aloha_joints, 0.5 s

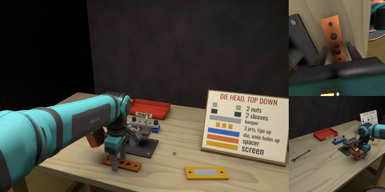R joints 24 -25 130 0 75 -88, 362 -132 15, 0 0 -100, -91 43 0, 60. Base. Camera -254 -149 519, 92 -11 -38, -12 -99 0
[0.413, -0.441, 2.274, 0.000, 1.313, -1.545, 0.55, 0.000, 0.000, 0.000]

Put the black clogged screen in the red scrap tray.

[0.411, -0.448, 2.213, -0.002, 1.374, -1.542, 0.63, 0.000, 0.000, 0.000]
